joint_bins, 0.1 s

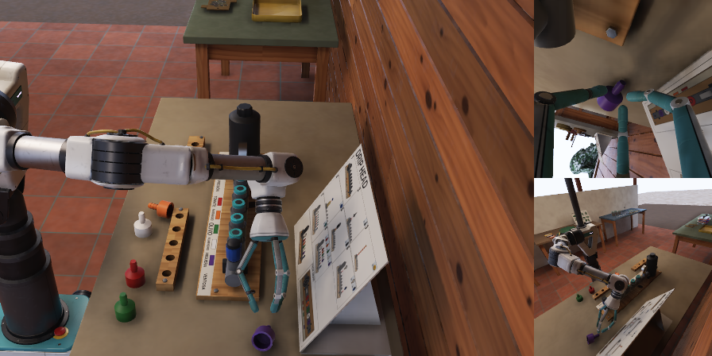R joints 107 23 -123 58 -105 93 -136, 713 -357 52, 5 -70 -71, 98 -10 16, 27, tips 0 -34 200, 11 6 200, -12 7 200. Torso joints 265. Base. Camera 695 -1285 1024, 0 83 -56, 100 1 2

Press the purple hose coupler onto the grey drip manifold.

124 127 128 119 128 127 127 39 128 128 128 128 128 128 128 128 128 128 128 128 128
